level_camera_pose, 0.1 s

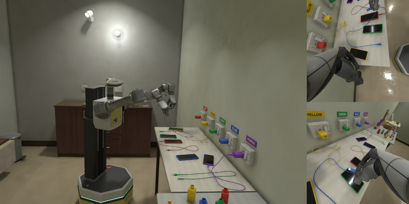R 151 494 1873, 26 95 20, 37 10 -92, 0, tips 19 45 123, 19 60 123, 7 48 68, -12 46 61. L 180 486 2146, -31 88 35, -55 -47 69, 0, tips 18 -39 122, 19 -64 124, 7 -47 80, -11 -44 71. Base. Camera 690, 1 19 98, 100 -4 0
R538623718526595520537510408000t500500500i500500500m500500500r500500500 L545622787469588535445453569000t500500500i500500500m500500500r500500500 B500500500

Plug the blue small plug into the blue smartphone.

R538623718527595519533509406000t505533479i507469475r500501499 L545622786469588535445453569001m500500501
